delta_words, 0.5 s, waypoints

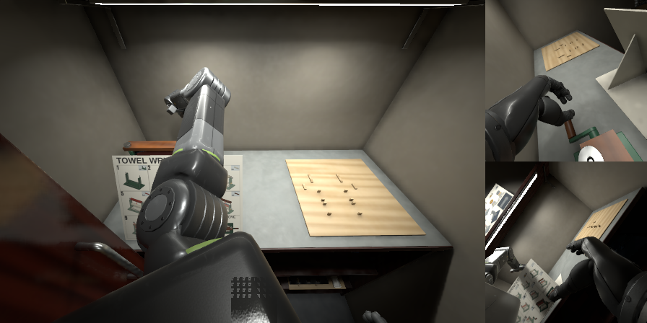R 198 406 -11, -68 -6 73, 73 -3 68, 96, tips 15 -12 123, 21 106 124, 4 106 125, -13 107 122, -28 104 102. L -156 426 588, 7 95 -31, -100 8 2, 18, tips 15 -30 125, 24 -64 125, 7 -64 125, -10 -41 62, -21 -40 57. Base. Head 63 41. Camera 588, 0 66 75, 100 0 0

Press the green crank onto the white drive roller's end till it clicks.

R left 1 L right 39 up 33 near 6 tipaway 3 close 1t500500500i500500500m499500500r500500503l500500502 B500500500
